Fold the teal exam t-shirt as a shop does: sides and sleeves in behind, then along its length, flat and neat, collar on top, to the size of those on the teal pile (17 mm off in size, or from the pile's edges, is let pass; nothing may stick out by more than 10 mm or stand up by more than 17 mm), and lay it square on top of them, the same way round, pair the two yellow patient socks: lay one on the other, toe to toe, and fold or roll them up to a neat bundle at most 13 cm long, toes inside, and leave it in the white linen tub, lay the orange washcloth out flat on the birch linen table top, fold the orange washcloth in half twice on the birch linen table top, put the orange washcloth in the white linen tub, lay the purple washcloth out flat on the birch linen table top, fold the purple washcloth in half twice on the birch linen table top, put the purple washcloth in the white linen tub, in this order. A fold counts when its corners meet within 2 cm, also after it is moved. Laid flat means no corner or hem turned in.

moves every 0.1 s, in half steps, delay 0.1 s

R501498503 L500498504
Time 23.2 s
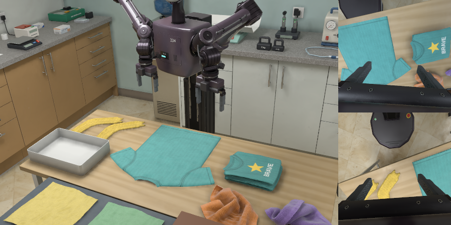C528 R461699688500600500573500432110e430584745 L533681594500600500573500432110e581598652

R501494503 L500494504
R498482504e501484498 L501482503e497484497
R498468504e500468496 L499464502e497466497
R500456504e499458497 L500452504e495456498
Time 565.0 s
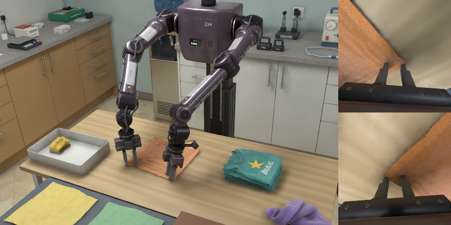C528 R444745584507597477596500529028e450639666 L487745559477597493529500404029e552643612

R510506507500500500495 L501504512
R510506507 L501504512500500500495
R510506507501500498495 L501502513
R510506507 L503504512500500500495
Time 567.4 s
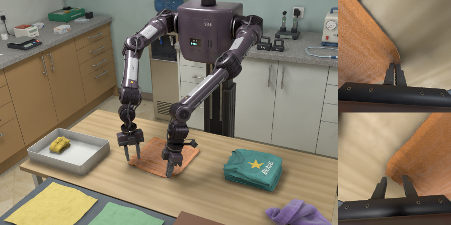C528 R447738586505599485596500529037e451634664 L486745562477597493529500404004e554642610

R501498503
hold
R501500503
R503506503502498501500
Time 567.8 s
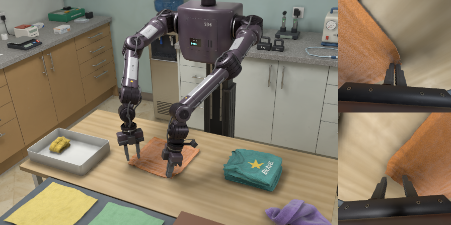C528 R447737586505599485596500529037e451634664 L486745562477597493529500404004e554642610

R505514504
R507520505502496501500
R505522504504496502500
R505518502504496502500
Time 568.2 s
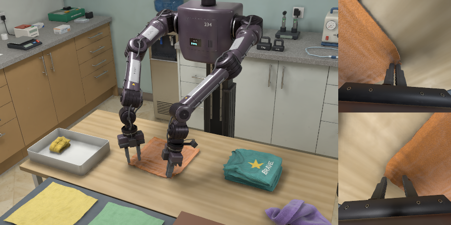C528 R448741586505599487595499531037e454637663 L486745562477597493529500404004e554642610

R507514505
R504508506
hold
hold
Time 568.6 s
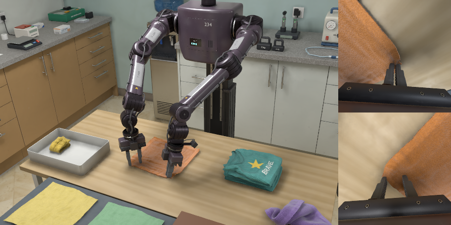C528 R448744586504599489595500532037e459640661 L486745562477597493529500404004e554642610

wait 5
R501498507
R501500507
R502504505
hold
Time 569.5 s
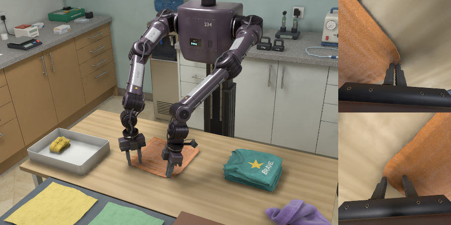C528 R448744586504599489595500532037e459640661 L486745562477597493529500404004e554642610

R502504505
hold
hold
hold
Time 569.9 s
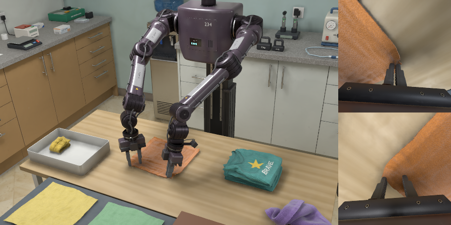C528 R448745586504599489595500532037e460641661 L486745562477597492529500404004e554642610

R502504505
hold
hold
hold
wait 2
